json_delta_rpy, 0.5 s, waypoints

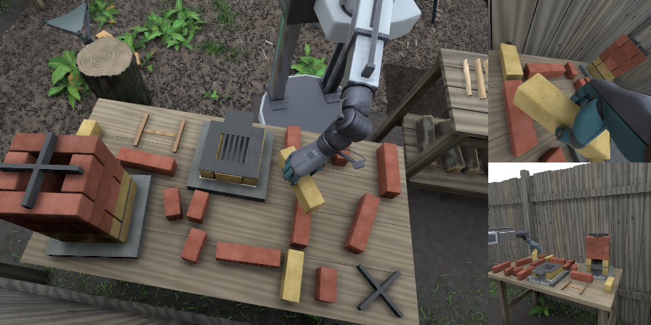R 651 -389 191, -1 0 -100, 25 -97 0, 44, tips 16 16 122, 20 75 123, 4 75 123, -12 74 119, -27 73 107. Base. Camera 948 -651 990, -42 12 -90, 19 98 4

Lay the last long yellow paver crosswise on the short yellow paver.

{"arm": {"position": {"x": -66.5, "y": -117.1, "z": -3.3}, "rotation": {"roll": 0.1, "pitch": 0.1, "yaw": 32.4}, "grip": 0.31, "thumb": {"thumb_x": -0.6, "thumb_y": 35.1, "thumb_z": -12.5}, "index": {"index_x": -0.1, "index_y": -18.2, "index_z": -4.1}, "middle": {"middle_x": 0.2, "middle_y": -10.2, "middle_z": -2.8}, "ring": {"ring_x": 0.0, "ring_y": -3.8, "ring_z": -0.6}, "little": {"little_x": 0.0, "little_y": -1.9, "little_z": 0.0}}}
